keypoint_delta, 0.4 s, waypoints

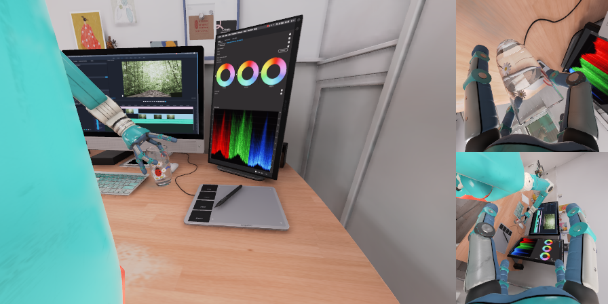R 254 -271 10, -84 34 43, 30 -37 88, 126, tips 0 -73 123, 72 0 123, 0 72 123, -72 0 123. L -233 195 480, 69 73 -4, 5 1 100, 58, tips 0 37 123, 84 0 118, 0 -34 123, -85 0 117. Camera 317, 0 34 94, 100 0 0

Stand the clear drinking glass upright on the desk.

R500500500 L499480501500500485501500513t500476492i492500503m500533485r505500503
